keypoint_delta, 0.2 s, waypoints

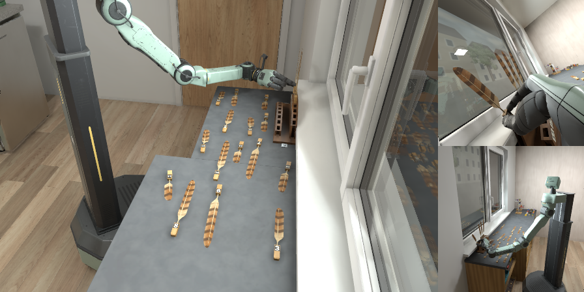R 337 762 1591, 92 26 -31, -17 -45 -88, 4, tips 20 38 148, 22 68 150, 8 54 76, -13 51 67. Base. Camera 1643, 0 57 82, 100 -1 0

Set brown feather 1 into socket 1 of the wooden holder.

R499506496499498496501502504t502507498i501492498m500500500r500500500
